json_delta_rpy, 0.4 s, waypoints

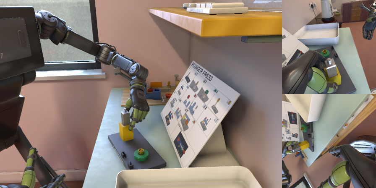R 402 -178 102, -37 91 17, 34 30 -89, 96, tips 15 -12 123, 21 106 124, 4 106 125, -13 107 122, -28 104 102. L 475 147 82, -27 -40 -88, -78 62 -4, 36, tips 14 -12 124, 15 -82 126, 6 -44 73, -10 -41 63, -21 -39 58. Base. Camera 859 -511 504, -41 83 -37, 90 43 -3

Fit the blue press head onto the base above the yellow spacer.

{"right": {"position": {"x": -0.2, "y": 0.1, "z": 0.1}}, "left": {"position": {"x": 5.8, "y": 54.8, "z": 32.3}, "rotation": {"roll": 4.9, "pitch": 0.7, "yaw": 6.2}, "grip": 0.40, "thumb": {"thumb_x": 0.0, "thumb_y": 1.8, "thumb_z": 0.0}, "index": {"index_x": 0.0, "index_y": -2.0, "index_z": 0.0}, "middle": {"middle_x": 0.0, "middle_y": 0.7, "middle_z": 1.5}, "ring": {"ring_x": 0.0, "ring_y": 0.0, "ring_z": 2.0}, "little": {"little_x": -0.1, "little_y": 0.0, "little_z": 1.4}}, "base": {"forward": 0.1, "left": 0.0, "turn_left": 0.0}}
